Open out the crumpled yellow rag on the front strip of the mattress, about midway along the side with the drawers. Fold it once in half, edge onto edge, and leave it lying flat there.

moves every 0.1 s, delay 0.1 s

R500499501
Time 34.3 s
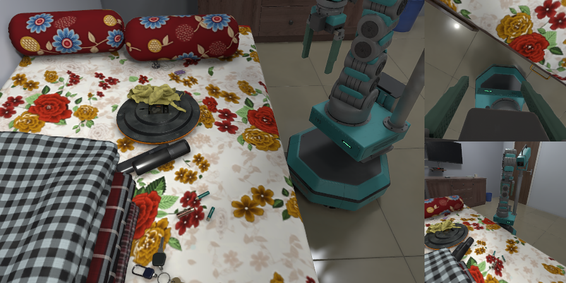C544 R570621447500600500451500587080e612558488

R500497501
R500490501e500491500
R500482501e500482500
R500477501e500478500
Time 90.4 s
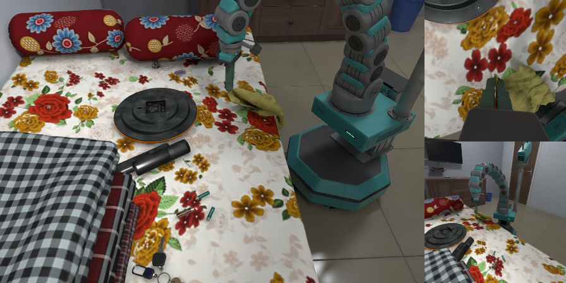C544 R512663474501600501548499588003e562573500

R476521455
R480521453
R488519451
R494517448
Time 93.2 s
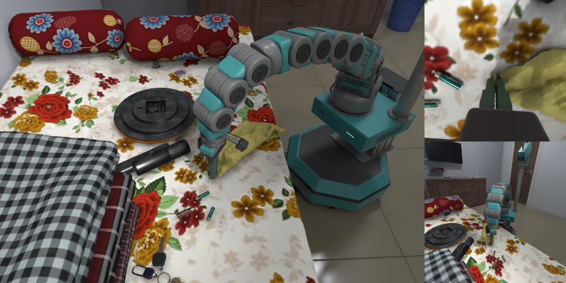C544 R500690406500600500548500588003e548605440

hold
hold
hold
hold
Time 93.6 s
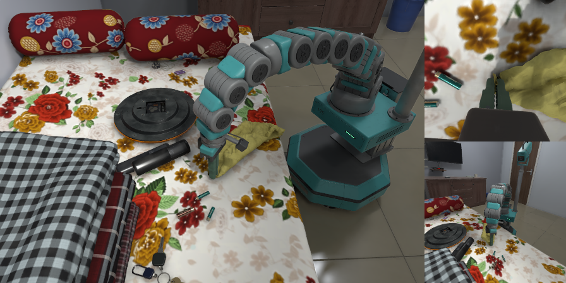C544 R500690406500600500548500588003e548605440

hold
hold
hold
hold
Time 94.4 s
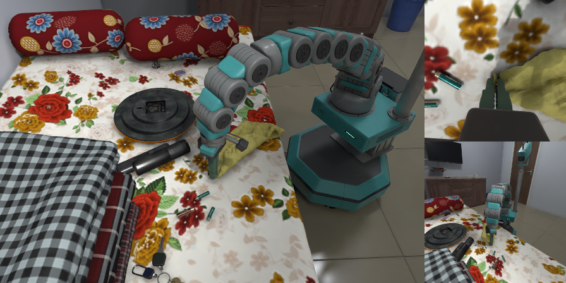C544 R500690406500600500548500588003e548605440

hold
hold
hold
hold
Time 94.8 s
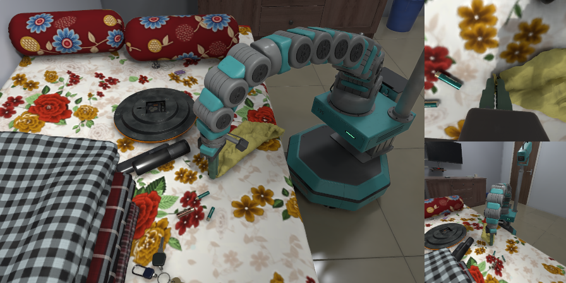C544 R500690406500600500548500588003e548605440

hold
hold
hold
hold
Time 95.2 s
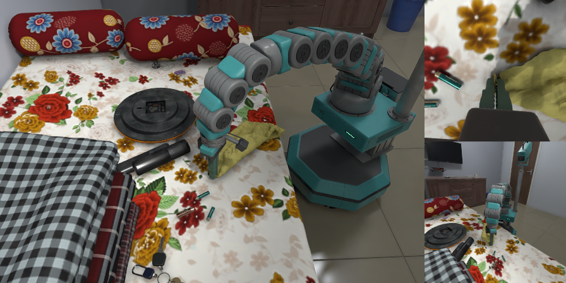C544 R500690406500600500548500588003e548605440

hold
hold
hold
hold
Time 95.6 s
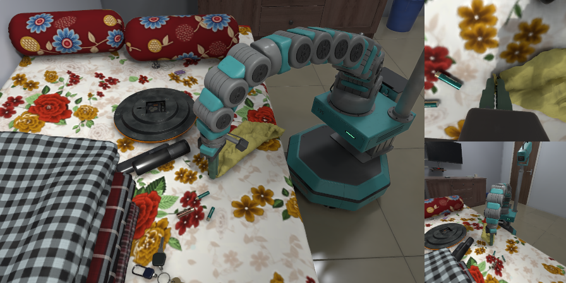C544 R500690406500600500548500588003e548605440

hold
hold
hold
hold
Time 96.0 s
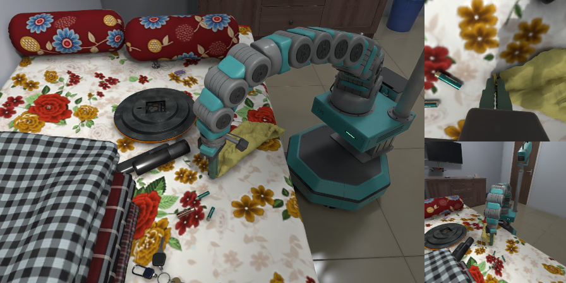C544 R500690406500600500548500588003e548605440

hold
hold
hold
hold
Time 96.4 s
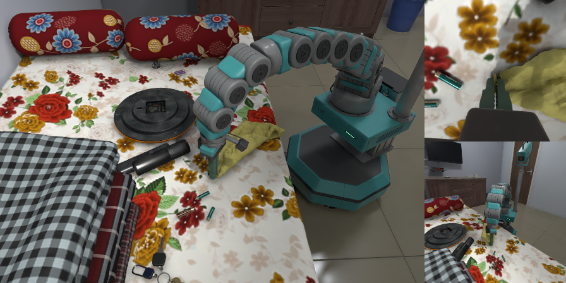C544 R500690406500600500548500588003e548605440

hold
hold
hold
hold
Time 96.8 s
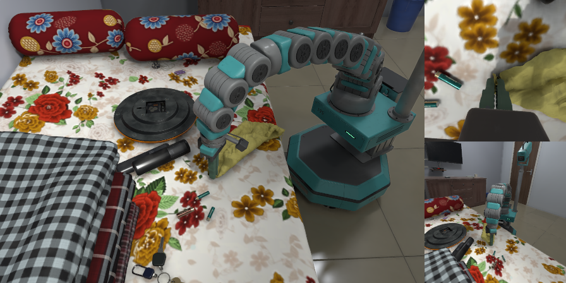C544 R500690406500600500548500588003e548605440

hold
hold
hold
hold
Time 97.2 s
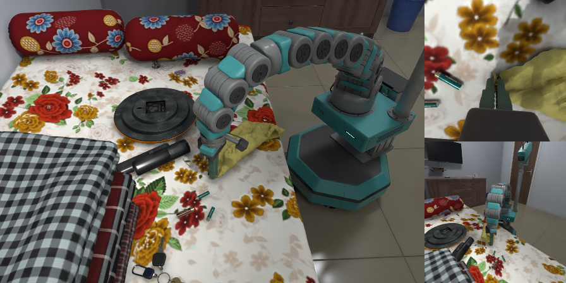C544 R500690406500600500548500588003e548605440

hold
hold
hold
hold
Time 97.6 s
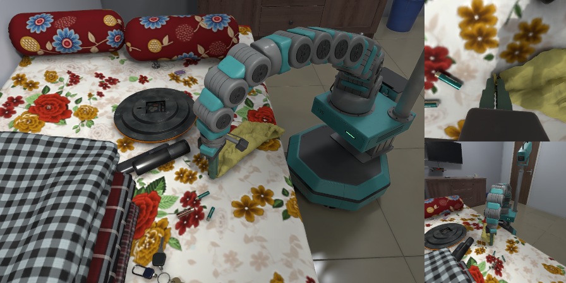C544 R500690406500600500548500588003e548605440

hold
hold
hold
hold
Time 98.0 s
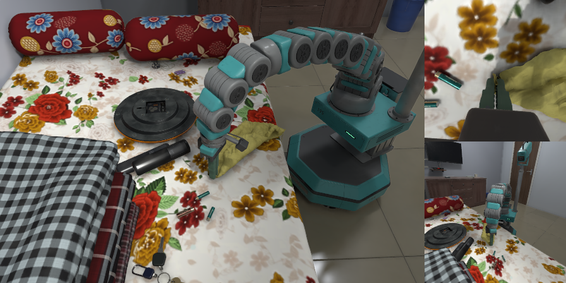C544 R500690406500600500548500588003e548605440

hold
R502493503
R505486506
R509474510
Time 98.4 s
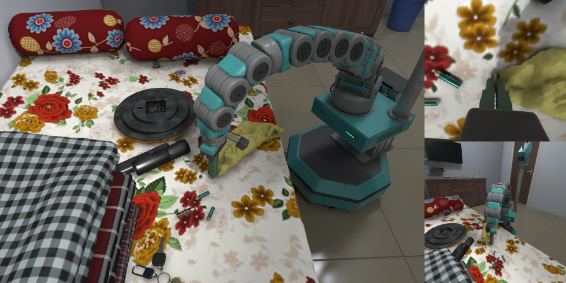C544 R500688407500600500548500588003e549604441

R513464513500499499500
R515455515
R515453516500498500500
R516450517
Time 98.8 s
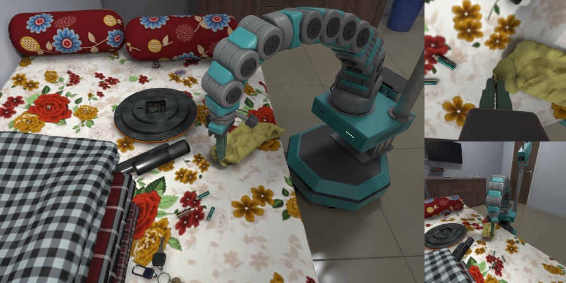C544 R506673412500600500546500589003e553593447

R517451518500499499500
R517451517501498499500
R516452515501497499500
R516455512500495501500
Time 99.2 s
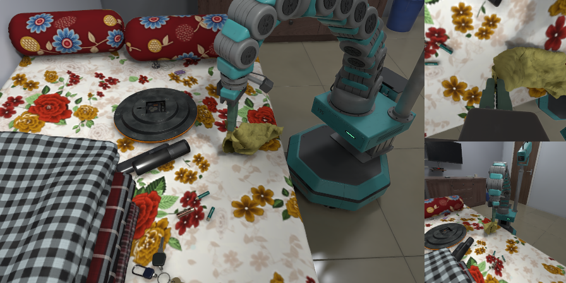C544 R514652420500600500544500590003e561579455

R514458508499491503500
R513461506498487505500
R511465504497485505500
R510466503497484506500
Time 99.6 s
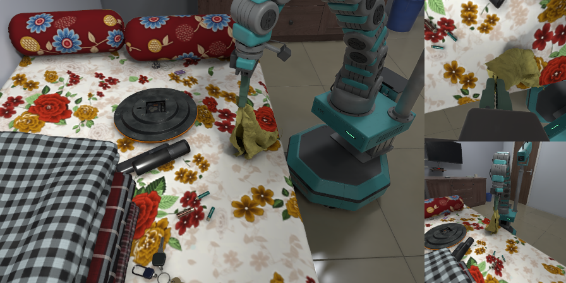C544 R520634423494600497529504596003e570569461

R511465502497484507500
R512466501497484507500
R512467499498484506500
R513469496498483506500
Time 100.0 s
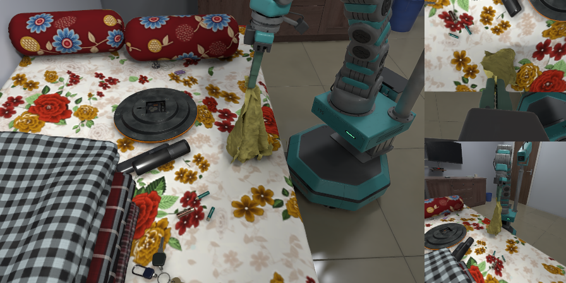C544 R524620423485598490505510599003e579560468

R514473494497483506500
R512480494498484506500
R509487494500484505500
R507491495502483504500
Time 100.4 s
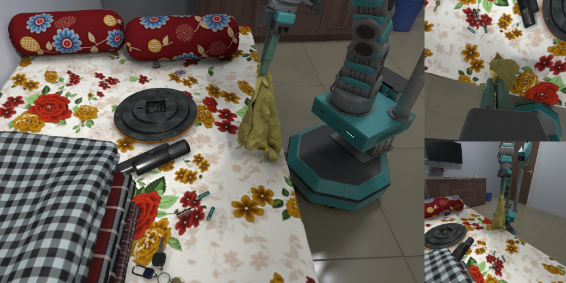C544 R530609420480597484479512597003e587555471

R506493496503483504500
R506494496503483504500
R506494495502483504500
R506494495502483504500
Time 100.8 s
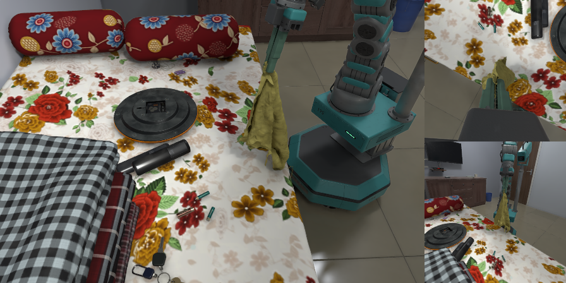C544 R532607417478596482454506588003e589554471

R506494495503483504500
R506495495503483504500
R506495494502483504500
R506495494502483504500
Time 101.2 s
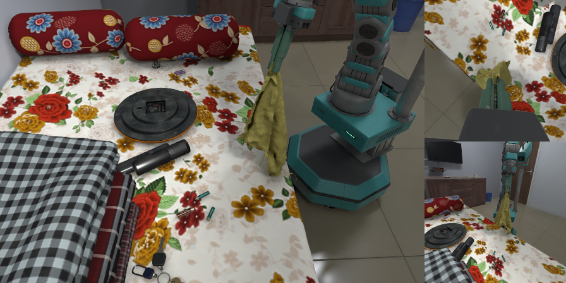C544 R535605415477596481432499574002e591553470

R506496493503483504500
R507496492503483504500
R507496492502483504500
R507496493502483504500
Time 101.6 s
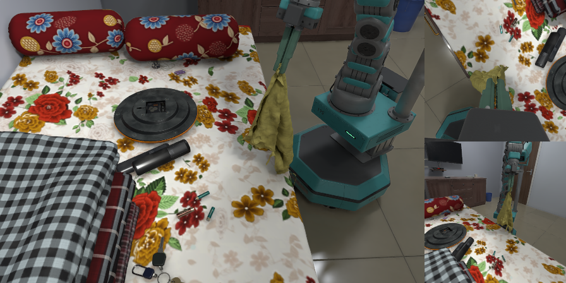C544 R538603411477595479416491553002e593553469

R507497493503483504500
R507497492503483504500
R507497492502483504500
R506496493502483504500
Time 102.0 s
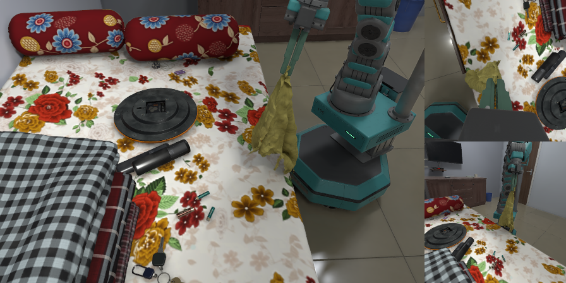C544 R541603407477595477406484530002e594553467

R506496493502483504500
R507497493503483504500
R507497493503483504500
R507497493503483504500
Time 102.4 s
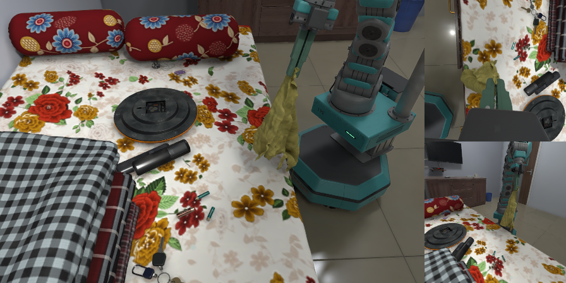C544 R543601403477594475403478504002e595553466

R507497493502483504500
R507497493502484504500
R506497494502486503500
R505498496502490502500
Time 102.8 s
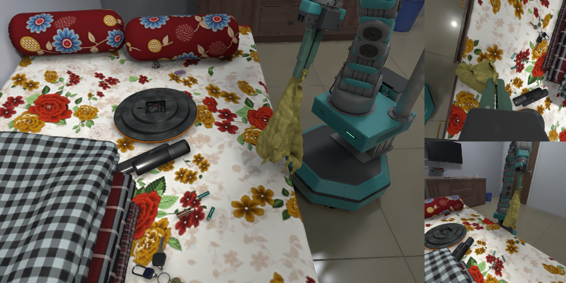C544 R546600400478594473406472479002e596553464

R503499498501494501500
R501499500500497501500
R500499501
hold
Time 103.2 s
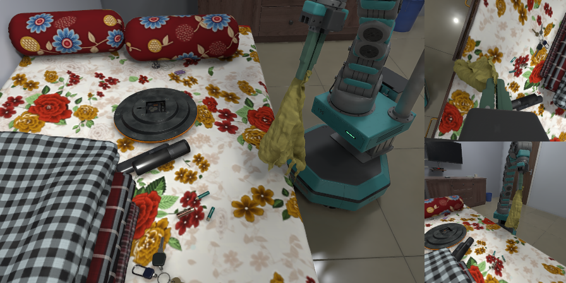C544 R547600399479594473409471471002e597553463

hold
hold
hold
hold
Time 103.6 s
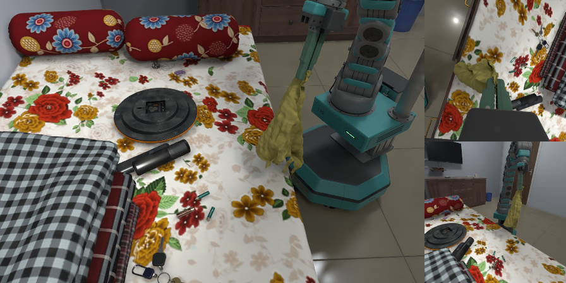C544 R547600399479594473409471471002e597553463

hold
hold
hold
hold
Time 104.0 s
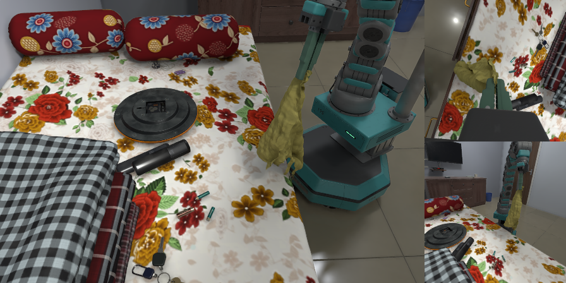C544 R547600399479594473409471471002e597553463

hold
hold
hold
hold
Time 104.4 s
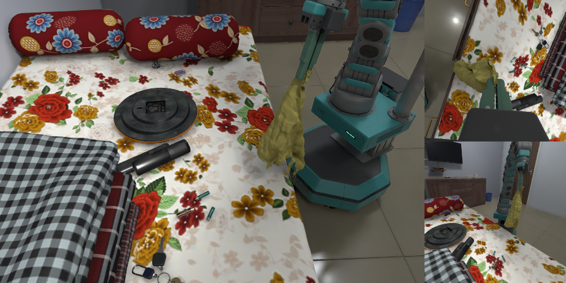C544 R547600399479594473409471471002e597553463

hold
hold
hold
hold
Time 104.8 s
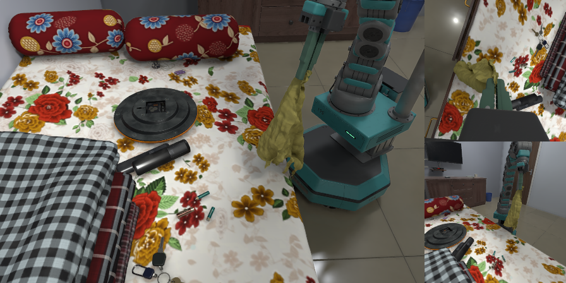C544 R547600399479594473409471471002e597553463

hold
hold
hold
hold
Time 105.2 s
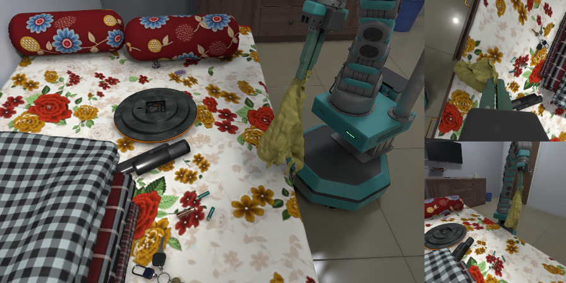C544 R547600399479594473409471471002e597553463

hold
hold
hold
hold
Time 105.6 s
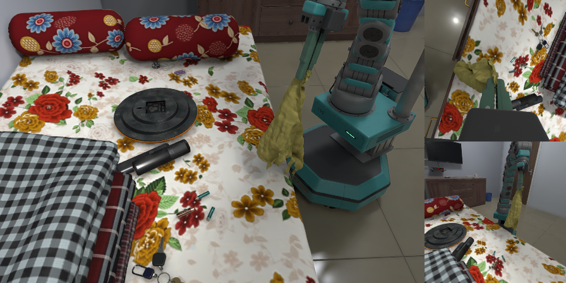C544 R547600399479594473409471471002e597553463

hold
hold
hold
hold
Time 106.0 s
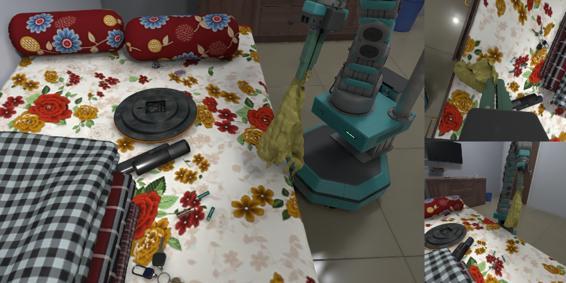C544 R547600399479594473409471471002e597553463

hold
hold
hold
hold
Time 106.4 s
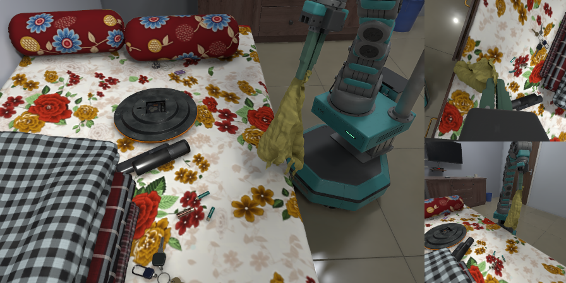C544 R547600399479594473409471471002e597553463

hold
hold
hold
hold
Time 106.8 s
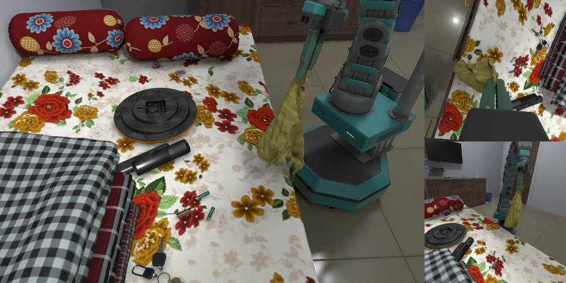C544 R547600399479594473409471471002e597553463

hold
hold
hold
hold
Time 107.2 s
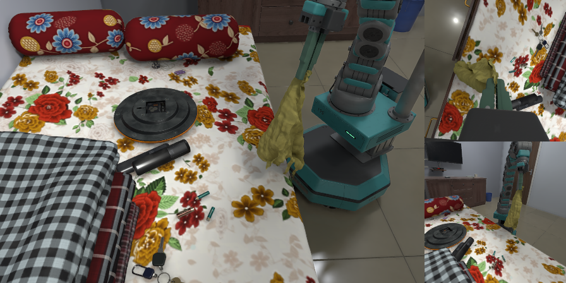C544 R547600399479594473409471471002e597553463

R502499501501498500500
R503499500501495501500
R504499498502491503500
R506498498502487504500
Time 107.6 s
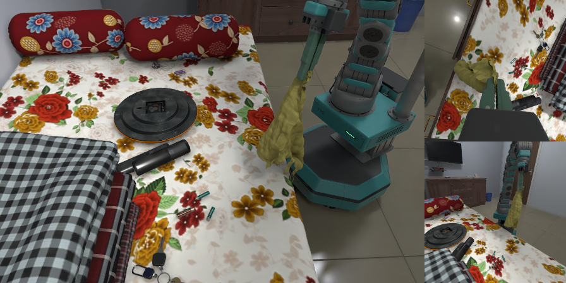C544 R548600398479594473411470466002e597553463

R508499497503485504500
R508499497503484504500
R508499496503483504500
R508498497503482505500
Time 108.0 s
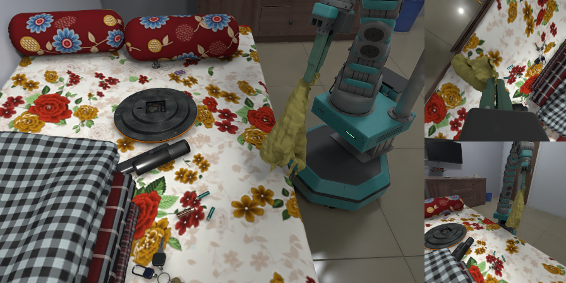C544 R551600396479594472423467445002e598553462

R509499497503482505500
R509499497503483504500
R508498497503483504500
R508498496503483505500
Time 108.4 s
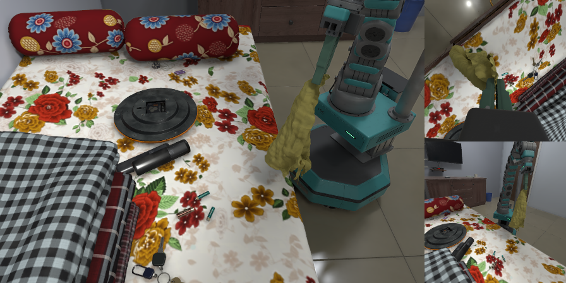C544 R555600394481594472443466425002e600553462

R509499496503483505500
R509499497503483504500
R508499497503483504500
R508499497503483505500
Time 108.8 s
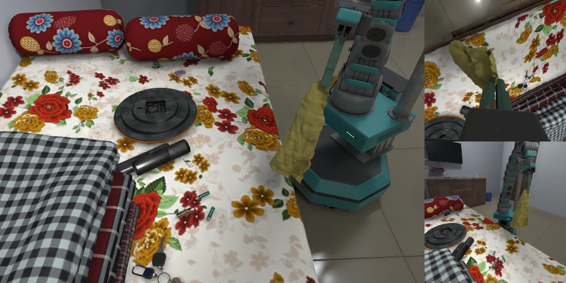C544 R558600392482594471467466412002e601553461

R508499497503483505500
R508499497503483505500
R507499497503483505500
R507499498502483505500
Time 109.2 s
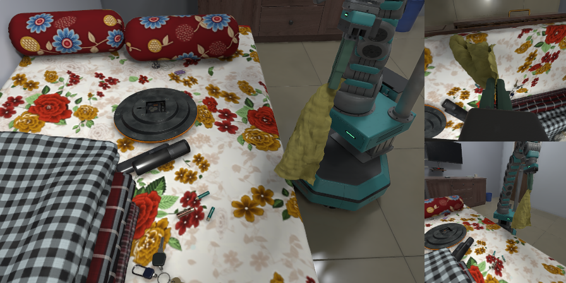C544 R561600390482594471493469405002e603553460

R507499498502483504500
R508498497503483504500
R507499497503483505500
R507500497503483505500
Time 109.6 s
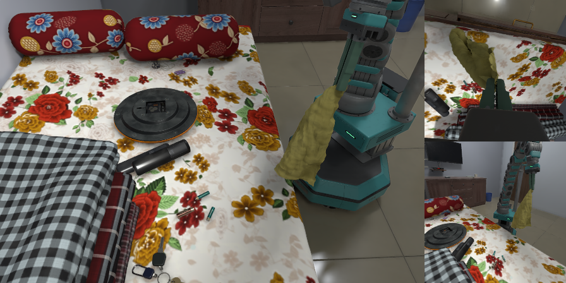C544 R564600389483594470520474406002e604553460

R507499498503483505500
R507499498503483505500
R507499498502484504500
R507499498502486504500
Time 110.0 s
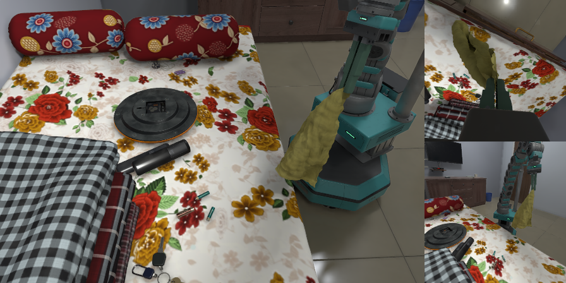C544 R567600387484594471545481413002e606553459

R505499499502489503500
R503499500501493502500
hold
R501499501
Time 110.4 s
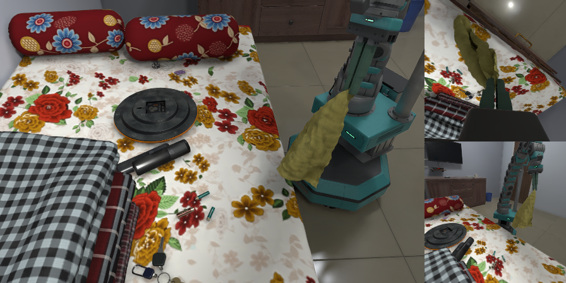C544 R569600386484594470558485420002e606553458

hold
hold
hold
hold
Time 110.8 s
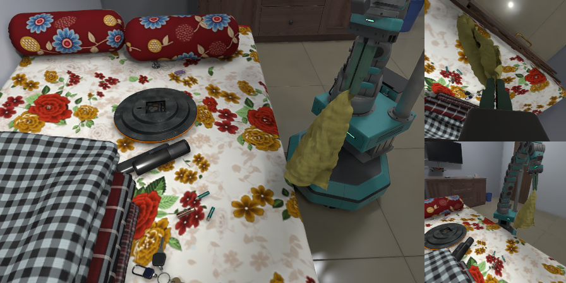C544 R569600386484594470558484420002e607553458

hold
hold
hold
hold
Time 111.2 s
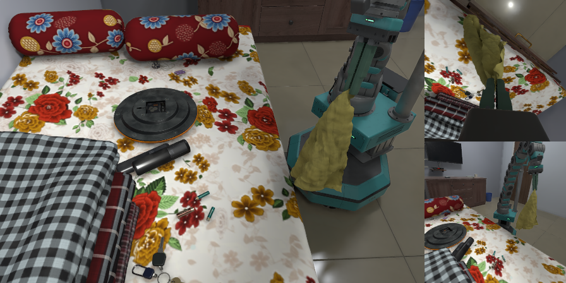C544 R569600386484594470558484420002e606553458

hold
hold
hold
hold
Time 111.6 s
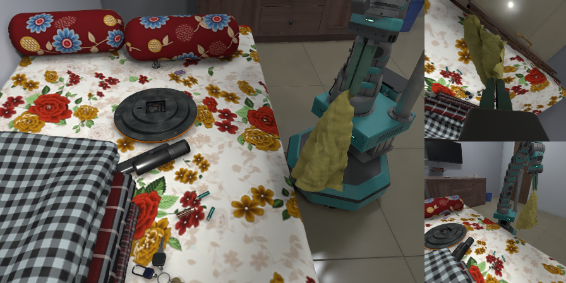C544 R569600386484594470558484420002e606553458

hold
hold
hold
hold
